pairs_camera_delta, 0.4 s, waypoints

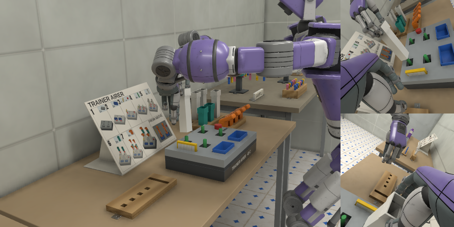R 49 -84 1327, 9 99 13, -54 16 -83, 41, tips 15 19 124, 24 75 125, 6 75 125, -10 43 56. L 12 17 1119, 4 96 27, -3 27 -96, 20, tips 15 -29 124, 23 -64 126, 6 -64 125, -10 -40 66. Base. Camera 563, -4 -96 -27

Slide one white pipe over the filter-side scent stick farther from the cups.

R: position x=+0 y=+23 z=+6 rotation rx=-0.2 ry=-0.3 rz=-0.1 grip=-14 thumb thumb_x=+3 thumb_y=+30 thumb_z=-8 index index_x=-1 index_y=-16 index_z=-4 middle middle_x=-1 middle_y=-16 middle_z=-5 ring ring_x=+0 ring_y=+0 ring_z=+0 | L: position x=+0 y=+0 z=+0 grip=+1 thumb thumb_x=+0 thumb_y=+0 thumb_z=+0 middle middle_x=+0 middle_y=-1 middle_z=+1 ring ring_x=+0 ring_y=+0 ring_z=+0 | base forward=+0 left=+0 turn_left=+0.0
